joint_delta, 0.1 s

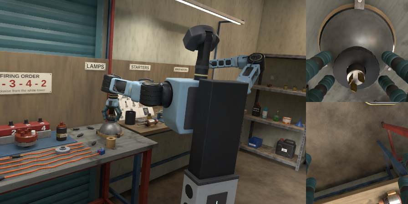R joints -14 131 27 117 -51 80 129, 393 -265 283, 0 0 -100, 0 100 0, 112, tips 19 -66 131, 19 66 131, -19 66 131, -19 -66 131. L joints 92 29 -102 53 -82 83 -104, 612 253 106, -1 2 -100, -60 -80 -1, 61, tips 19 39 131, 19 -39 131, -19 -39 131, -19 38 131. Torso joints 723. Base. Camera -813 641 507, 89 -42 -18, -41 -91 9

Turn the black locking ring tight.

L501502499503500497622499t500500500i500501500m500500500r500501500 B500500500
